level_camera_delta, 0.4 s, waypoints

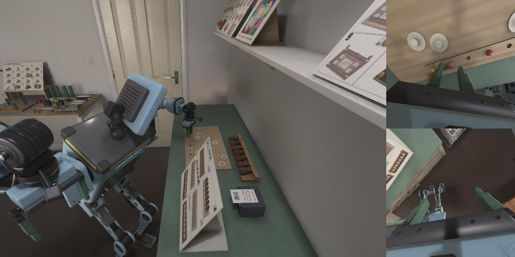R -318 408 292, 0 100 0, -47 0 -88, 110. L -29 737 1179, 0 100 2, -48 1 -87, 34. Base. Camera 793, 0 51 86, 100 0 0

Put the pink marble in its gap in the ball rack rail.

L500528501500501500500 B500500500
